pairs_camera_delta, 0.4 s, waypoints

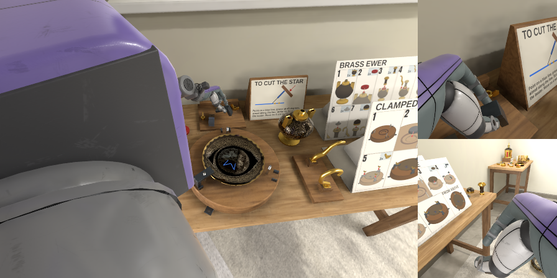R 466 291 269, 1 4 100, 94 -34 1, 8, tips 15 30 124, 16 63 126, 6 43 74, -10 40 66. L 68 -132 789, 61 64 47, -30 74 -61, 8, tips 14 -30 124, 16 -62 125, 7 -44 67, -10 -41 59. Base. Head 56 50. Camera 599, 0 -64 -77

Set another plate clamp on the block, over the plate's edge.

R: position x=+0 y=+1 z=+0 grip=+1 thumb thumb_x=+0 thumb_y=+0 thumb_z=+0 index index_x=+0 index_y=+0 index_z=+0 middle middle_x=+0 middle_y=+0 middle_z=+0 ring ring_x=+0 ring_y=+0 ring_z=-1 | L: position x=+34 y=+28 z=-74 rotation rx=+3.2 ry=-6.3 rz=+8.3 grip=-8 thumb thumb_x=+6 thumb_y=-38 thumb_z=-19 index index_x=+7 index_y=+36 index_z=-20 middle middle_x=+0 middle_y=-1 middle_z=-4 ring ring_x=+0 ring_y=-2 ring_z=-3 | base forward=+0 left=+0 turn_left=+0.0
